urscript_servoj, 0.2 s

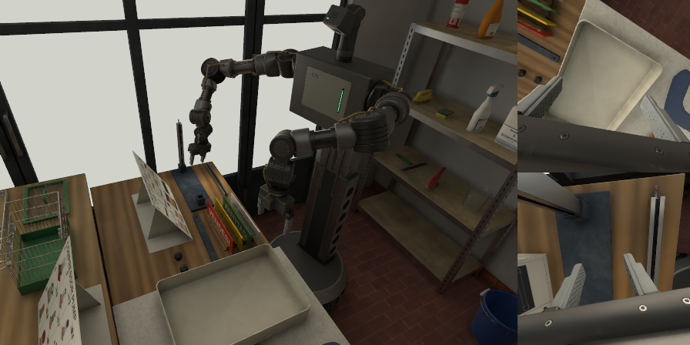R joints 66 61 -118 89 -43 -24 33, 394 -545 124, 7 -23 -97, -99 9 -9, 55. L joints 101 20 -115 80 -71 13 150, 597 208 381, 0 0 -100, 0 100 0, 110. Torso joints 914. Base. Camera 1231 735 1165, -58 -56 -59, -73 68 7
servoj([1.1485, 1.0629, -2.0538, 1.5511, -0.7554, -0.4220, 0.5677]) # right
rq_move(128) # right
servoj([1.7543, 0.3550, -2.0076, 1.4005, -1.2313, 0.2335, 2.6183]) # left
rq_move(0) # left
set_torso([0.914])
set_base([0.000, 0.000, 0.0000])

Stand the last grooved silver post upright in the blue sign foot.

servoj([1.0281, 1.1589, -2.0133, 1.5083, -0.5103, -0.1202, 0.4606]) # right
servoj([1.7539, 0.3545, -2.0085, 1.3976, -1.2308, 0.2341, 2.6162]) # left
